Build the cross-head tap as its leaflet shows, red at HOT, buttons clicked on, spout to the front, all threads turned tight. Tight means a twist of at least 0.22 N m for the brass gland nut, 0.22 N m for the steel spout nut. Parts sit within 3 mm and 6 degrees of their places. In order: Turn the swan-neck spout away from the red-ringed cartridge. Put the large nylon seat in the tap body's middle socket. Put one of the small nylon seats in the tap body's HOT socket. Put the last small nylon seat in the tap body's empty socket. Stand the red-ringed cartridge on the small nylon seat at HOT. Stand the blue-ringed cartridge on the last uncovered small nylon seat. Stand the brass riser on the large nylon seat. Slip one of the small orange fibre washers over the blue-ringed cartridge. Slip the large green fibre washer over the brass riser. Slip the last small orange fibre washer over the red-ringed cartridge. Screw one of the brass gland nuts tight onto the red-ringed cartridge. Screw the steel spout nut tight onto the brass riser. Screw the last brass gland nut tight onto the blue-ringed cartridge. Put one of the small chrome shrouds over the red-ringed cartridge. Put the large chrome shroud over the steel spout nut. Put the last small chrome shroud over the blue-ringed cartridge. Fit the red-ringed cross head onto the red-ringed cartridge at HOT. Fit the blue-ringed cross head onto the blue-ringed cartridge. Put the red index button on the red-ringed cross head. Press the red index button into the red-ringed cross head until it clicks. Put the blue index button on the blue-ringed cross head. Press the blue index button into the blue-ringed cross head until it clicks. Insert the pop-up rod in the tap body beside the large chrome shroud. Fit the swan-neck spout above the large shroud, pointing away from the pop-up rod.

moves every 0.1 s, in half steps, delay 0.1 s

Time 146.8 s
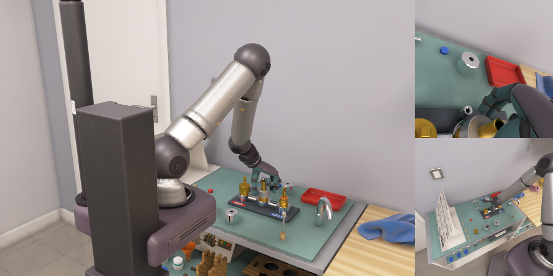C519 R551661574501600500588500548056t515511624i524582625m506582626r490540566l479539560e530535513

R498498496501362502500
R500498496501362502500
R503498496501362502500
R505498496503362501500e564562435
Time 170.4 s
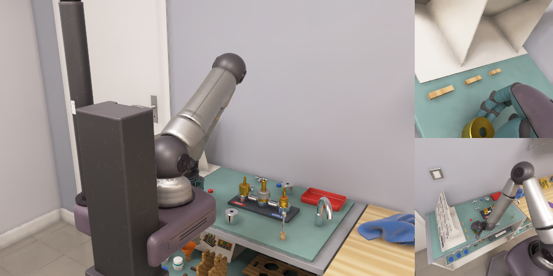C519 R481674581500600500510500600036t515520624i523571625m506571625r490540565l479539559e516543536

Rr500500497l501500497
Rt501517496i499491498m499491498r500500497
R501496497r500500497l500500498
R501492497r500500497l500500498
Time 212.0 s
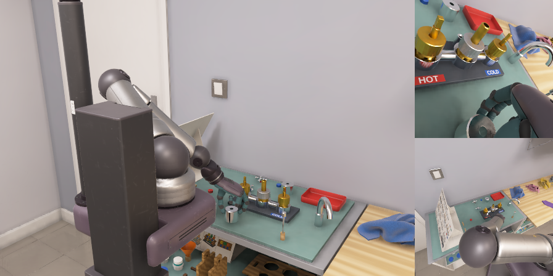C519 R520666549500600500600500508042t515517624i524574626m506574625r490540558l479540553e429555541

R525404555500492500500r499501499l500501499
R534408579500490500500
R542420595499486498500
R546430609499484498500t500518497r500502499l500501499
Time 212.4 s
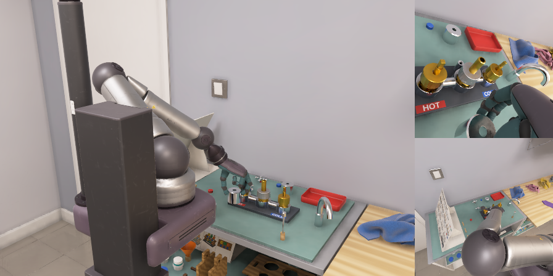C519 R523651559500600500599500512042t515517624i524574626m506574625r490541557l478541552e426549536

R547434610500484500500e522516527
R546436609500484500500e530516530
R540450596502486499500
R531478574502490499500
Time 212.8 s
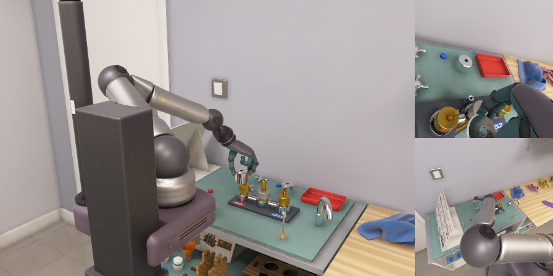C519 R531641578500600499598500521042t514517624i524574626m506574625r490543556l478542551e429552540

R520500546502494499500
hold
hold
hold
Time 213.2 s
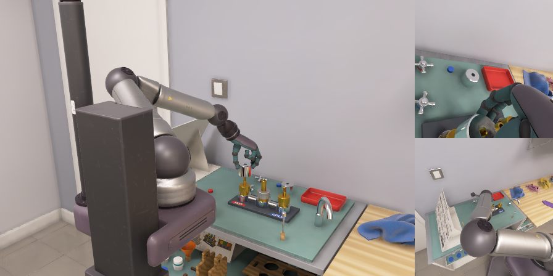C519 R534640586500600499597500525042t514517624i524574626m506574625r490543556l478542551e433554544

R501500497
hold
R501502497
R501514497
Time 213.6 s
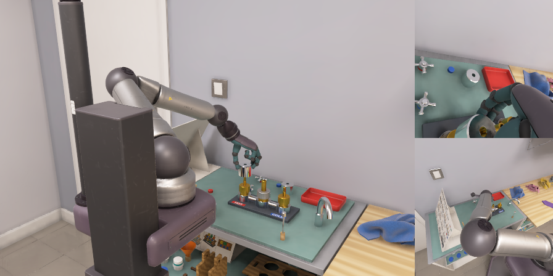C519 R534640586500600500597500525042t514517624i524574626m506574625r490543556l478542551e433554544

R501530497
R501548497
R501558497
R499564498
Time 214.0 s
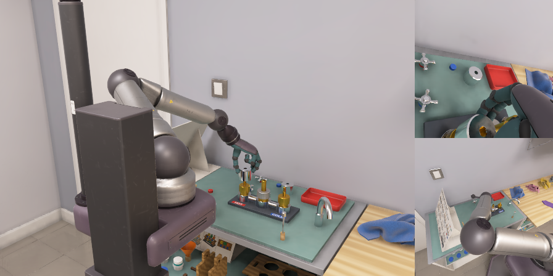C519 R534646586500600500597500525042t514517624i524574626m506574625r490543556l478542551e434555545

R500564496e511528519
R500558496t502518497e513528518
R500550496t502514498i500493499m500493498e510526515
R501536497t501505499i500497499m500497499e508518512
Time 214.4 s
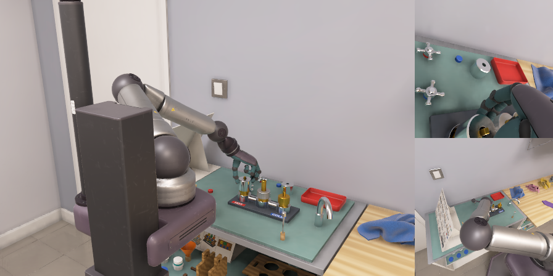C519 R534656586500600500597500525042t514517624i524574626m506574625r490543556l478542551e437559548

R501520497t499499500i500501500m500501500e505510506
R501508497t499497500i499503500m500503500e502506504
Rt499496500i499505500m500505500e498506501
Rt500493500i500509500m500508500r500500503l500499501
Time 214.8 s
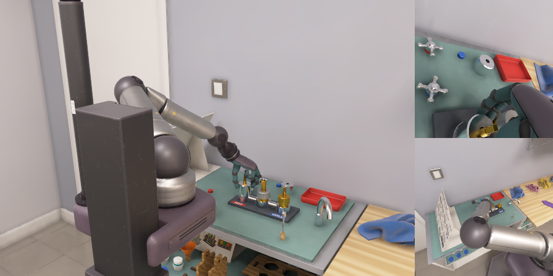C519 R534660586500600500597500525048t514514624i524576626m506577625r490543556l478542551e438562549

Rt501496500i500507500m500506500r500500504l501498505
Rt501499500i500503500r500498507l500499504
Rr500498504l500499503
R501488497r500499502l501498503
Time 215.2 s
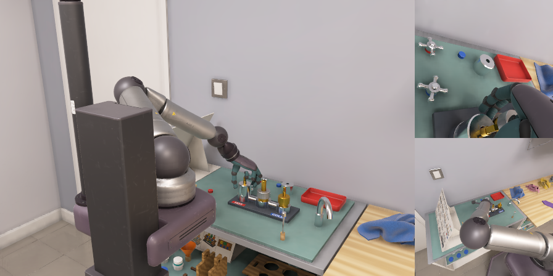C519 R534660586500600500597500525059t515510624i523584626m506583625r490542562l478540555e438562549

R501468497r500500502l501499503
R496440495500498500500
R488412488500496500500r500500502l500500502
R468408476500490500500t500495500i500505500m500505500
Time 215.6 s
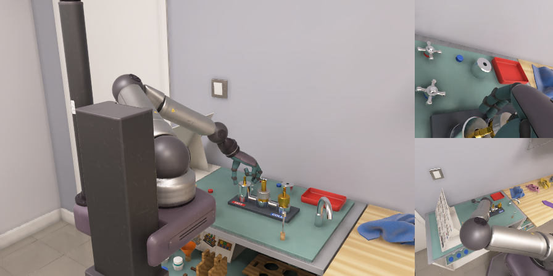C519 R534654586500600500597500525058t515510624i523583626m506584625r490541564l479539558e437560548

R440428458500482500500r500499501l500500501e460420433
R415466444500476500500r500499501e462414423
R400506436500472500500e483408424
R399532434501470502500e522398431
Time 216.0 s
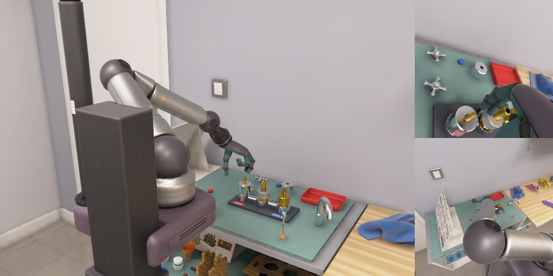C519 R524644579501600500594499535068t515506624i523588626m506588625r490540566l478539559e431547538

R403546434498472501500e576386441
R408552436498474501500e621386456
R415558444500474500500e636416483
R427564455500478500500e614462511
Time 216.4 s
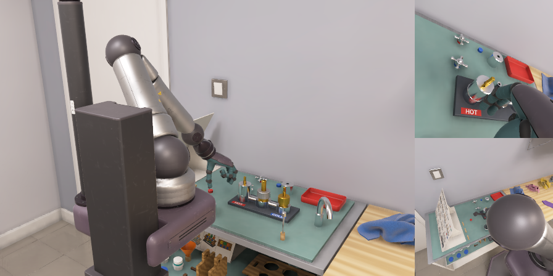C519 R508652569500600499587500549068t515505624i523588626m506588625r490540566l478539559e440529528

R448562472501484502500e578502533
R469554486e548520539
R488534493501496502500
R496516495
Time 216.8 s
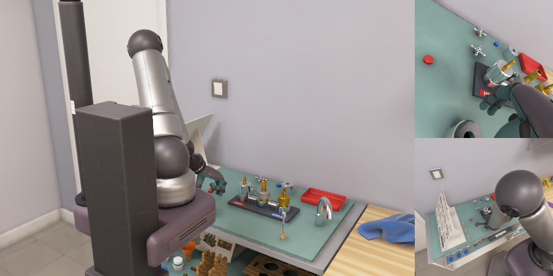C519 R500661564500600499583500556068t515505624i523588626m506588625r490540566l478539559e455526531

hold
hold
hold
R501514497
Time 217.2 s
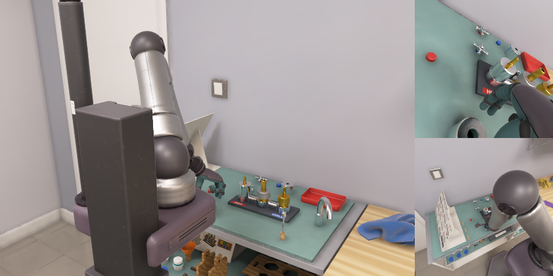C519 R500663564500600500582500557068t515505624i523588626m506588625r490540566l478539559e457527533

R501528497t500506500i500496500m500495500
R501538497
R501536497t500505500i500496500m500495500
R499526498t500504500i500496500m500495500
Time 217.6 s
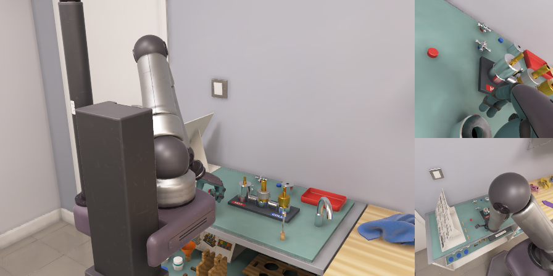C519 R500667564500600499582500557059t515510624i523585626m506584625r490540566l478539559e458530536

R501516497t500504500i500496500m500495500
Rt500504500i500495500m500495500
Rt500499500i500495500m500495500
Ri500495500m500500499
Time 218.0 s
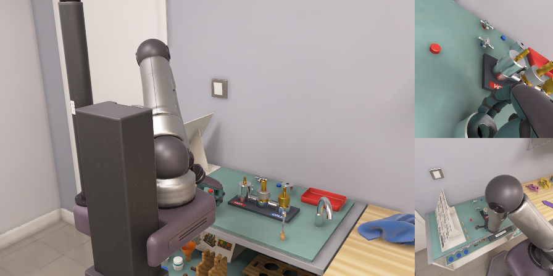C519 R500670564500600500582500557052t515512624i523579626m506579626r490540566l478539559e459533539

Rt500501500i501500500m500499500
Rt501509499i500498499m500497499r500500499
Rt501515499i499495499m500493499r500500497l501501498
Rt501519498i499492499m500491498
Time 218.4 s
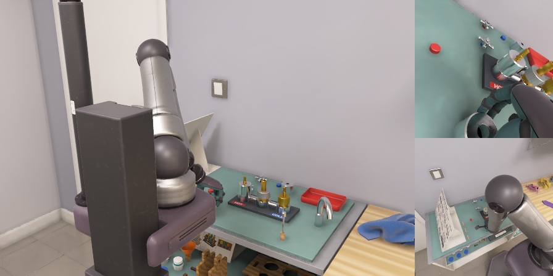C519 R500670564500600500582500557050t515513624i524578625m506578625r490540565l478539559e460533540

Rr500500497l501501497
R501496497t501518497i499491499m500489498r500500497
R501492497r500500497l500500498
R501476497r500500497l500500498
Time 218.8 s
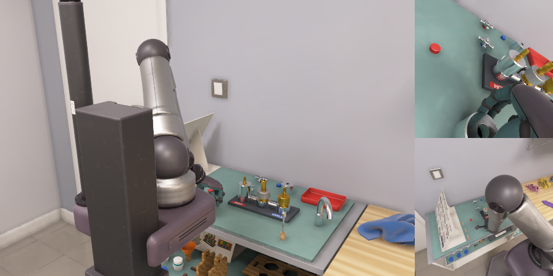C519 R500670564500600500582500557049t515514624i524577625m507578625r490540561l479540556e460533540

R504456498
R517430503t500518497r500501497l500501498
R541412507
R570406511l500501498
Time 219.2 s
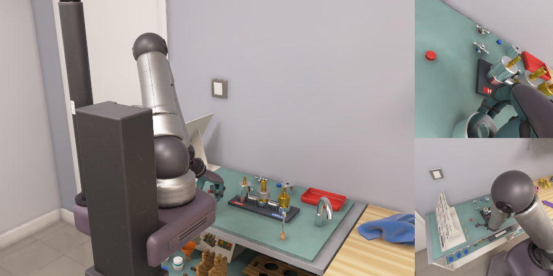C519 R501662565500600500582500557049t515514624i524577625m507577626r490541558l479540553e458528535

R596416515r500501498l500501498
R616430519
R626440521
R629444524r499501499
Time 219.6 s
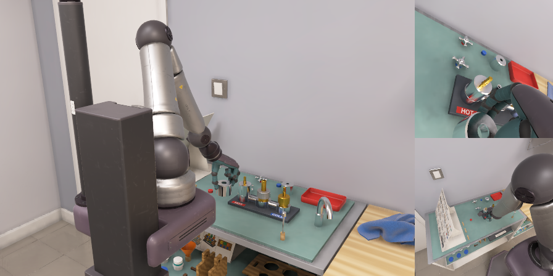C519 R516649568500600500582500557049t515514624i524577625m507577626r490542556l478542551e463519526

R629444524
R629446522
R626446521
R608460516
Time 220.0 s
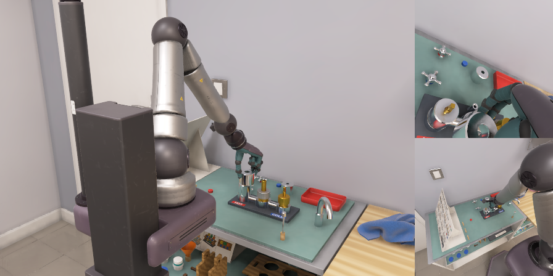C519 R537641572500600499582501557048t515514624i524577625m507577626r490542556l478542551e473517524

R581486512
R549506505
R523510502
R509506500
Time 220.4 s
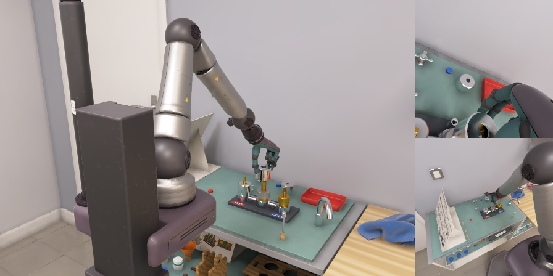C519 R550638574500600499582501557048t515514624i524577625m507577626r490542556l478542551e482518524

hold
hold
hold
R499516498
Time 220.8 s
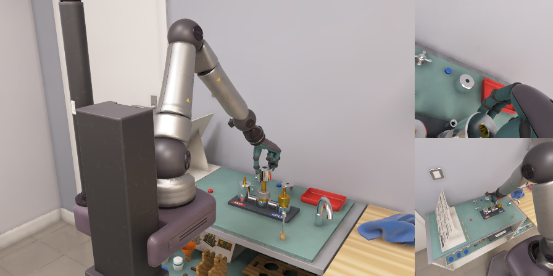C519 R551639574500600500582500557048t515514624i524577625m507577626r490542556l478542551e484519524

R499536498
R500556496
R500564496
R500568496
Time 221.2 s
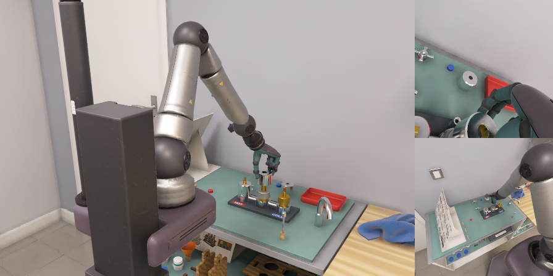C519 R551645574500600499582500557049t515514624i524577625m507577626r490542556l478542551e488520526

R498568496
R499562498
R499552498t501514498i500494499m500492498
R501536497t500505500i500498500m500497500
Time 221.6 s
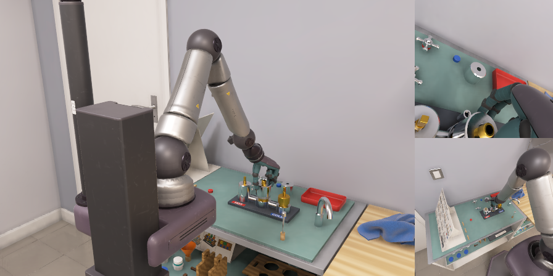C519 R551656574500600499582500557049t515514624i524577625m507577626r490542556l478542551e497526529

Rt500499500i500501500m500501500
Rt500497500i500503500m500503500
R501500497t500496500i500505500m500505500
Rt500493500i500508500m500508500r500500503l501498502
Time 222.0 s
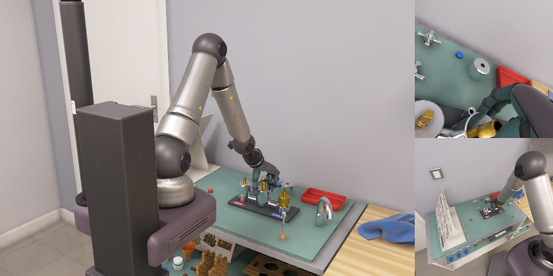C519 R551660574500600500582500557054t515511624i524579625m507580626r490542556l478542551e501528531

Rt500496500m500506500r500499504l501498505
Rt500499500r500498507l501498505
Rr500500504l500499502
R499488498r500500503l500500502
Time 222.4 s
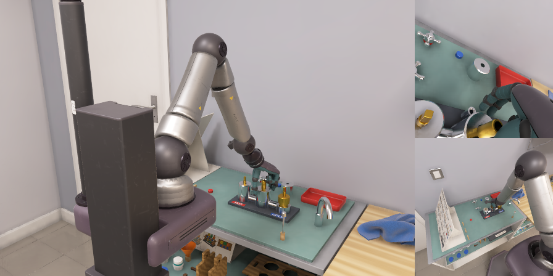C519 R551660574500600500582500557065t515506624i524586625m507587626r490541562l479539556e501528531

R499466498r500500502l500500502
R504436503r500500502
R512408510r500500502l501500502
R530408530t500504500i500498500m500498499r500499502
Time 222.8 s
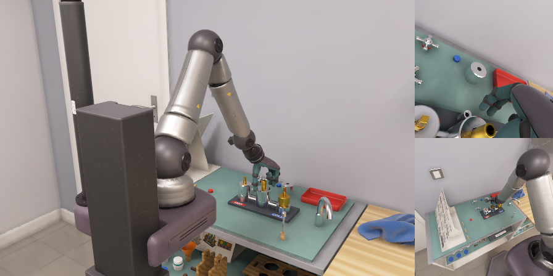C519 R551654574500600500582500557065t515507624i524586625m507587626r490541564l478539558e498526530

R552432557t500509500i499496500m500496499r500499500l501500500
R573472576t500503500i500498500m500498500r500499501l500500501
R582510587t500497500i500501500m500501500r500500501
R586532589
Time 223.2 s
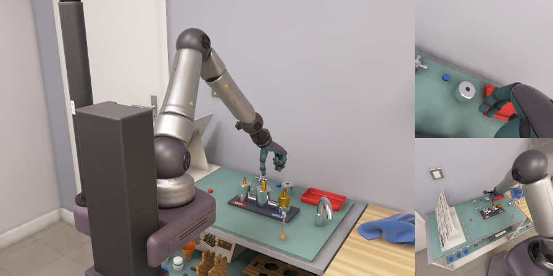C519 R560644584500600499582500557057t515512624i524584625m507584625r490540566l479539559e490525531

R586544589t500497500
R581554583
R573564576
R557570557
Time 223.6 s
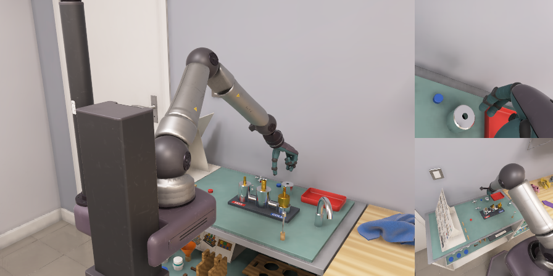C519 R573651598500600499582501557062t515508624i524585625m507586625r490540566l479539560e495540543

R537566535
R519552515
R506530504
hold
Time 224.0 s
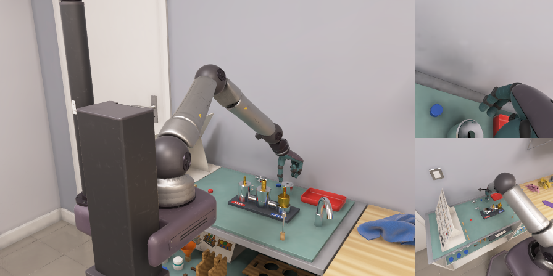C519 R579662605500600499582501557062t515508624i524585625m507586625r490540566l479539560e501553549

hold
hold
hold
R499514498
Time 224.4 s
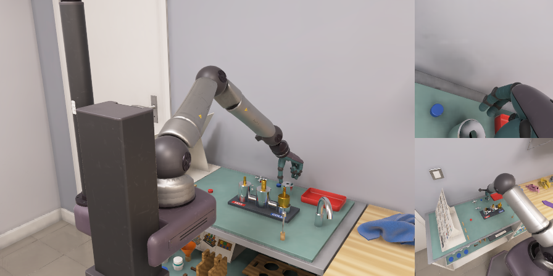C519 R580663605500600500582500557062t515508624i524585625m507586625r490540566l479539560e502554549

R499528498t500505500i500495500m500495500
R499538498
R501536497t500505500i500495500m500495500
R501526497t500504500i500495500m500495500
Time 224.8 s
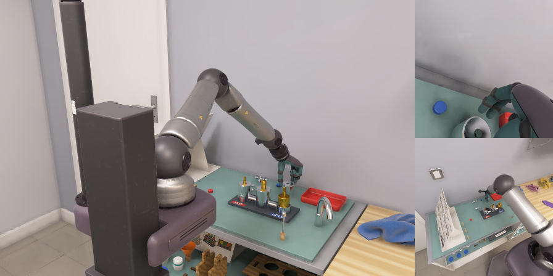C519 R579667605500600499582500557054t515512624i524581625m507581625r490540566l479539560e503556550

R501514497t500504500i500495500m500495500
Rt500504500i500495500m500495500
Rt500499500i500495500m500495500
Rt500500499i500499500m499500500
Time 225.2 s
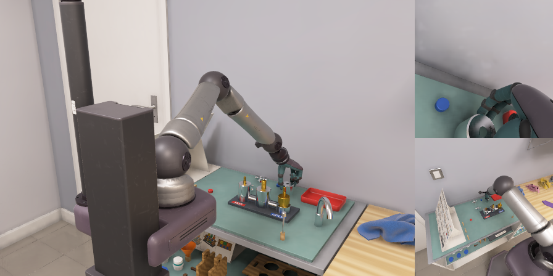C519 R580670605500600500582500557045t515515625i524576625m507576625r490540566l479539560e504558550

Rt501507499i500498499m500498499r500500499l500500499
Rt501515498i499495499m500496499r500500497l501500497
Rt501519497i499492499m500492498
Rt501517497r500500497l501501497
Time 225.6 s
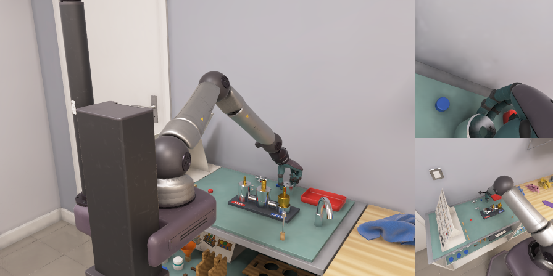C519 R579670605500600500582500557043t515517624i524575625m506575625r490540564l479539558e504558550

Rt501517497i499491498m500491498r500500497
R499496498r500500497l500500498
R499492498r500500497l500500498
R499478498t501518497i499492499l500500498
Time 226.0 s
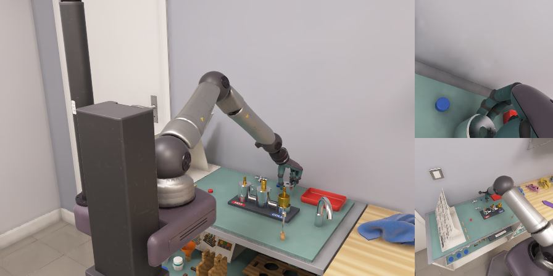C519 R579670605500600500582500557042t515517624i524574625m506574625r490540561l479540555e504558550

R500460496r500501497l500501498
R497436486
R493416468
R485410443r500501498l500501498
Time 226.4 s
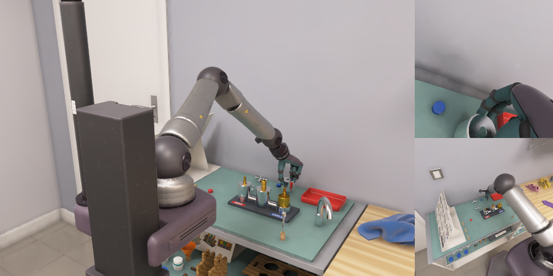C519 R579663604500600500582500557042t515517624i524574625m506575625r490541558l478541553e503555549

R478416419
R474428401
R470438392r499502499
R469444386
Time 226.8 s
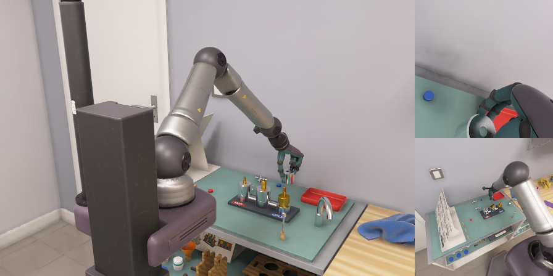C519 R576650592500600500582500557042t515517624i524574625m506575625r490542556l478541551e501539540

R466446385
R469448386
R469450391
R474466406
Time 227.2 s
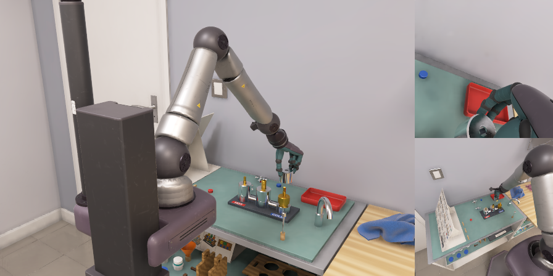C519 R571641573500600500582500557042t515517624i524574625m506575625r489543556l478542551e502524525

R480492432
R489510459
hold
hold
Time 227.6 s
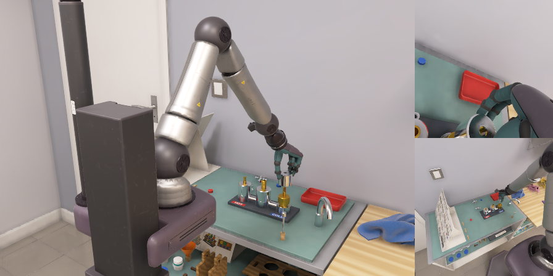C519 R568640563500600500582500557042t515517624i524574625m506575625r489543556l478542551e503517514

R498500496
hold
hold
R500500496
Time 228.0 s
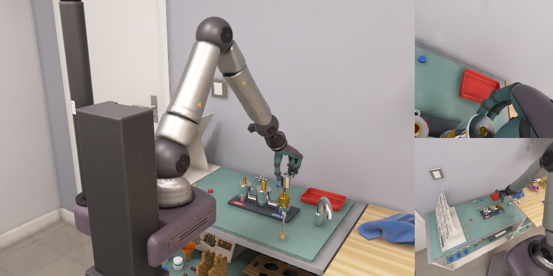C519 R567640562500600500582500557042t515517624i524574625m506575625r489543556l478542551e504517513

R500506496
R500526496
R500550496
R501570497e567536505
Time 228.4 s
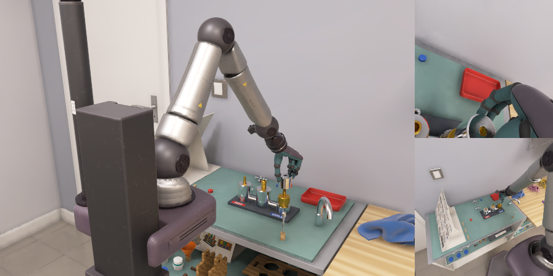C519 R567642562500600500582500557042t515517624i524574625m506575625r489543556l478542551e505518513

R499578498
R499576498
R498568496t502513498i499493499m500493498
R498548496t501504500i500498500m500498500
